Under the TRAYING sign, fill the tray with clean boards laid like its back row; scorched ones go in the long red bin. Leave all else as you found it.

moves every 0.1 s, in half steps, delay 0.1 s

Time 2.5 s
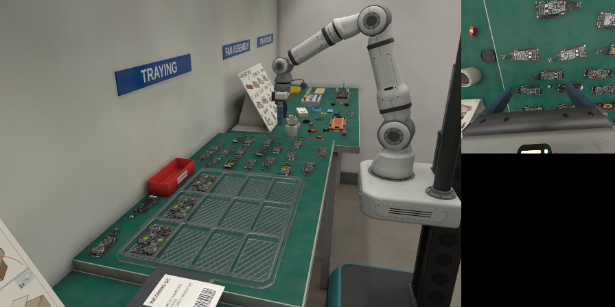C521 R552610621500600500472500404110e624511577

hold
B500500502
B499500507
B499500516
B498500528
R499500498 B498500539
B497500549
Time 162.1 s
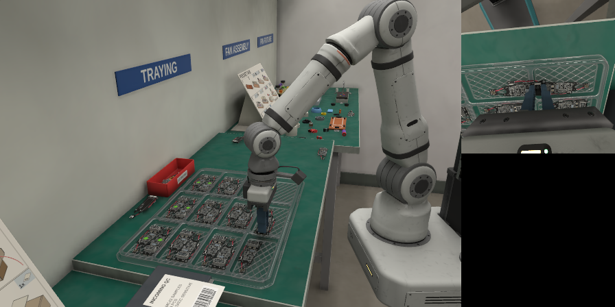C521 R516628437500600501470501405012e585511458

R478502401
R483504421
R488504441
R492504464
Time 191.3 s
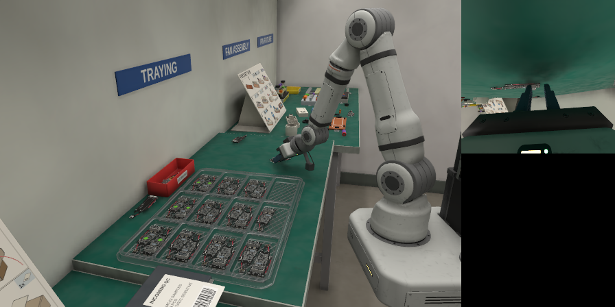C521 R541633570457565563417500444024e591514497

R499484511448500463500
R499488511444498462500
R498492510444494462500
R498496507444488462500
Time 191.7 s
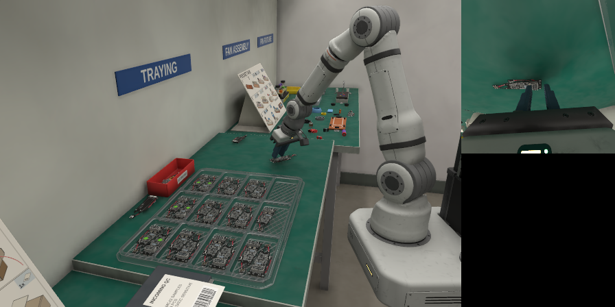C521 R541631573476591535418500443024e593513495

R500500508450486462500
R500504506461486468500
R500506503473490479500
hold
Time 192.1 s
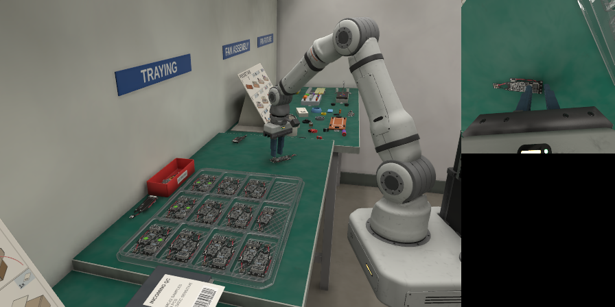C521 R540631574498600503424500436024e586520507

hold
hold
hold
R499506514500516500500
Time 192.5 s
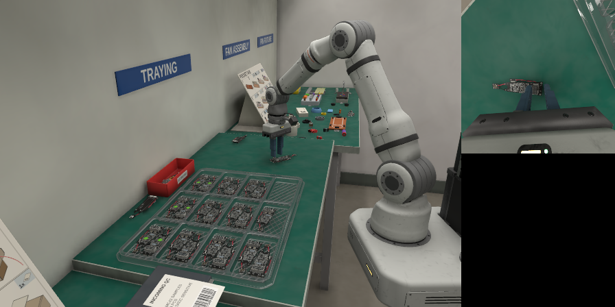C521 R540631574500600500424500435024e584521509

R499514525500530500500
R499520523500526500500
R498520510
R500518500
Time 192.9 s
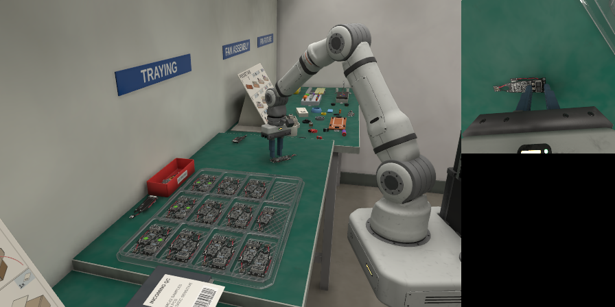C521 R540634578500600500415500447024e583523512

R500518500
hold
hold
hold
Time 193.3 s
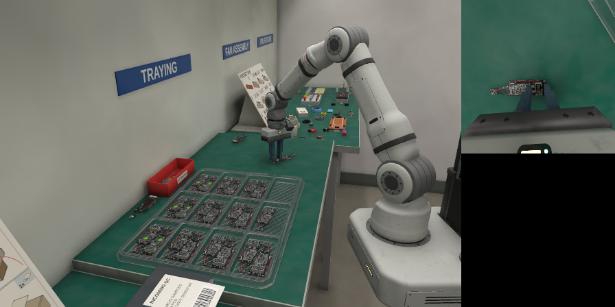C521 R540637578500600500415500447024e582525514

R500500500500500500484
hold
hold
hold
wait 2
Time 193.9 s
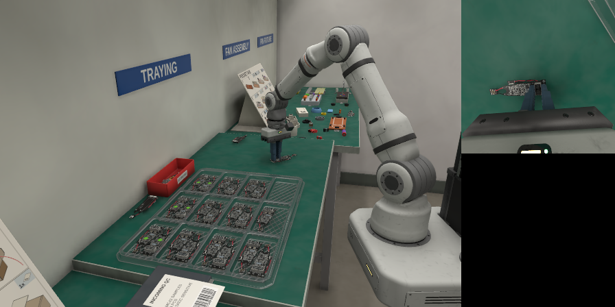C521 R540637578500600500415500447012e582525514

R500496500
R500480500
R500462494
R497456470500498500500
R492464440499494499500
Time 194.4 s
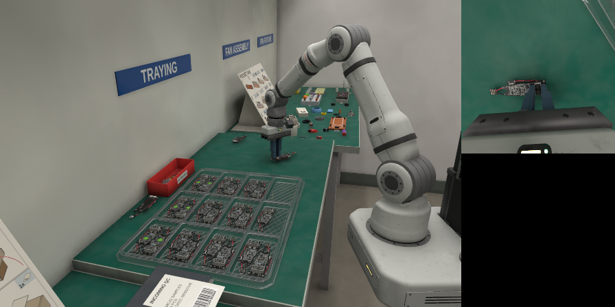C521 R540632577500600500415500447012e584522510

R488480406499488499500
R485492384500484500500
R484498372500482500500
R484500369500480500500
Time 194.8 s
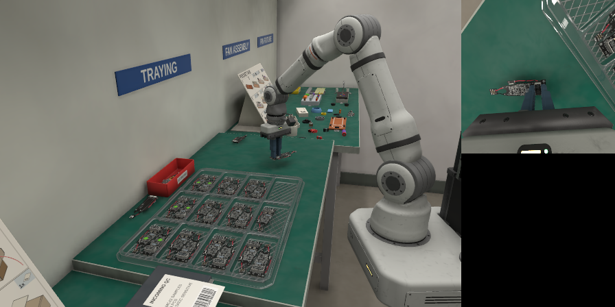C521 R537628558500600500420500439012e586515497

R484500369499478499500
R484500369497478500500
R484500369497478500500
R484500369499478501500
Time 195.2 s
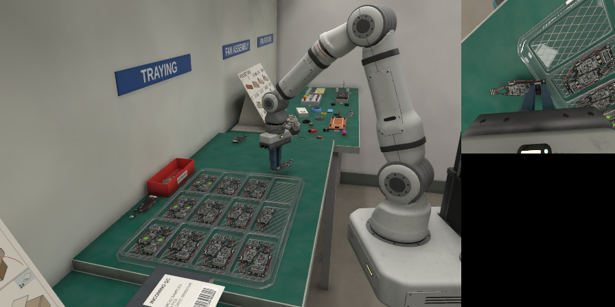C521 R535628535501600501429501430012e589512486

R482500369499478501500
R482500369499478501500
R483500370499478499500
R484498369499478499500
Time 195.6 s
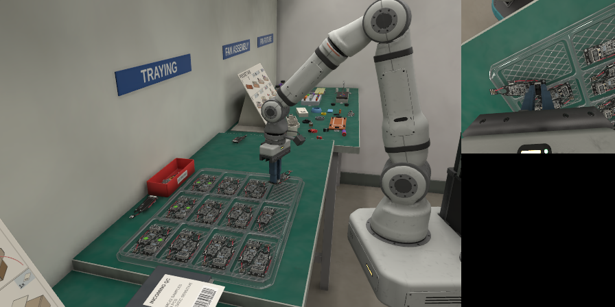C521 R531629508500600501440500420012e594509475

R483498367497478500500
R482500369499478501500
R483500373499478501500
R484500377497478500500
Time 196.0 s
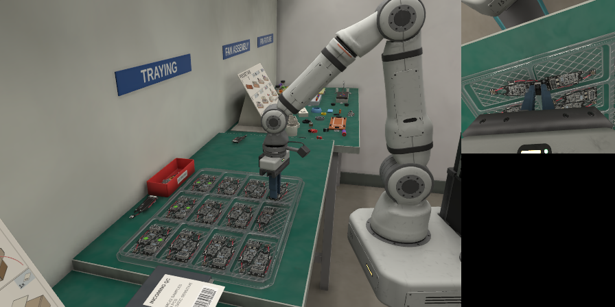C521 R528628482500600501453501411012e597508469

R485500393497480500500
R488502412497484500500
R489504434499488501500
R491506454500492500500
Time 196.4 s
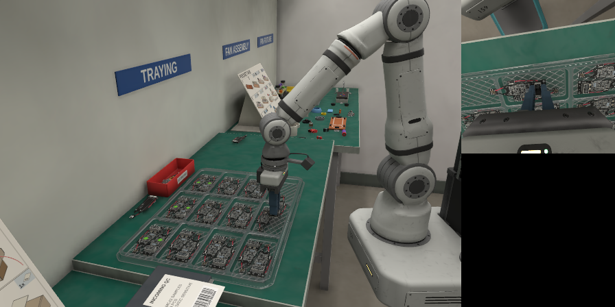C521 R526629460500600500466500406012e595508464

R494504476
hold
hold
hold
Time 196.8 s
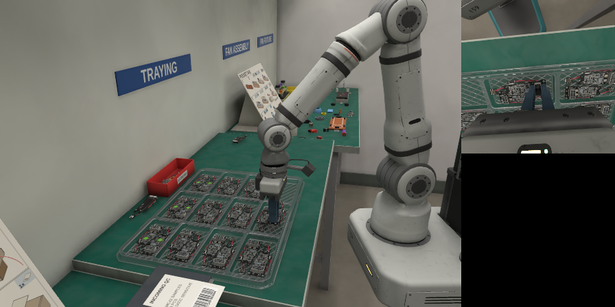C521 R525629454500600500469501405012e593509463

hold
R499514499
R497528497
R497536497
R499528499
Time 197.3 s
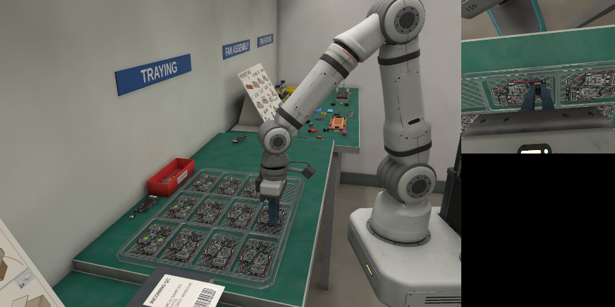C521 R524633453500600500469500405012e589509462

R500516500
hold
hold
hold
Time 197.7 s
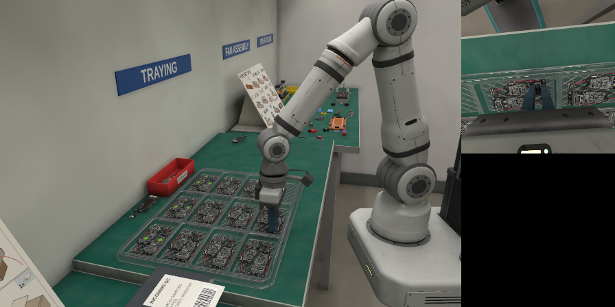C521 R524636453500600500469500405012e588510462

R500500500500500500513
hold
hold
hold
hold
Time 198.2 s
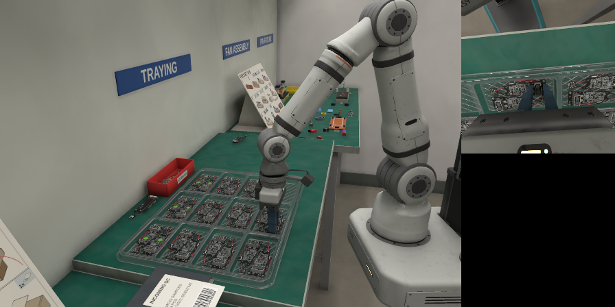C521 R524636453500600500469500405024e588510462

hold
R501490501
R500474503
R498462518499500501500
R493464546
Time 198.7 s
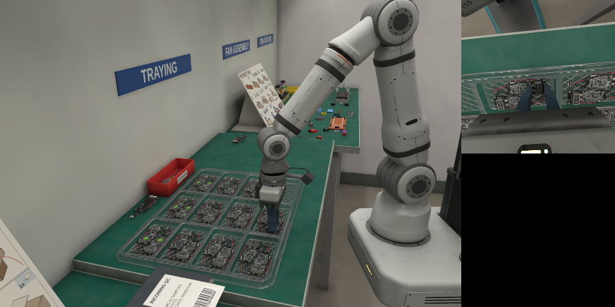C521 R524633454500600500469500405025e591509463

R489474580500500503500
R486488607501502504500
R485496624503502506500
R484500632504502507500
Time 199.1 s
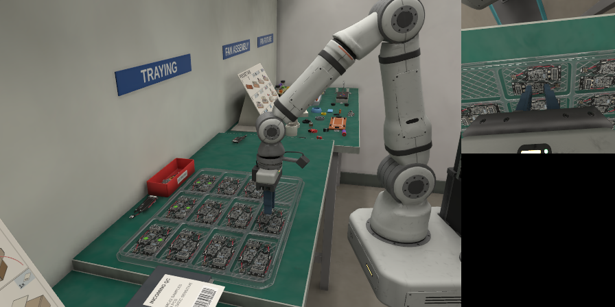C521 R522628468498600500469499405025e593508466

R481500635504502507500
R483500636504504507500
R483500636504504507500
R483502636504502507500
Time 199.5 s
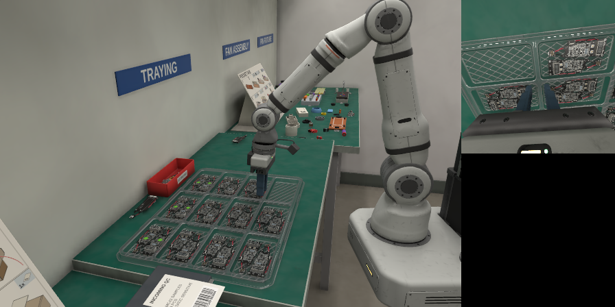C521 R519628494493600501467499406025e590509473

R483502636505502506500
R481502638505504506500
R481500638505504509500
R483500636505502509500
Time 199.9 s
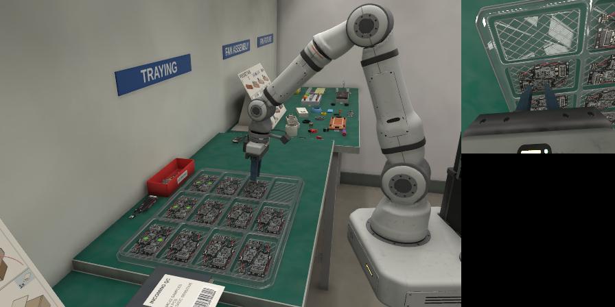C521 R515628522489599503465499406025e585512482

R483500636504502507500
R480500636504504507500
R480502636504504507500
R481502635504502507500
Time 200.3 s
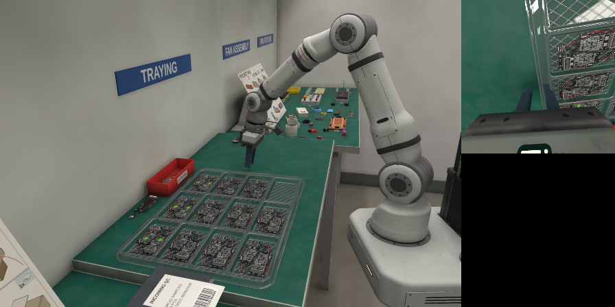C521 R512628549484599505464499407025e579517495

R483502636504502507500
R481500638505504509500
R481500635504504507500
R481500635504504507500
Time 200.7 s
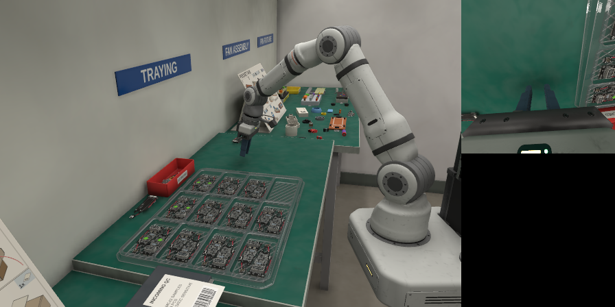C521 R508629576479597508462499408025e574526510

R481502635504502507500
R481500635507502507500
R482500632507504507500
R482502629504504507500
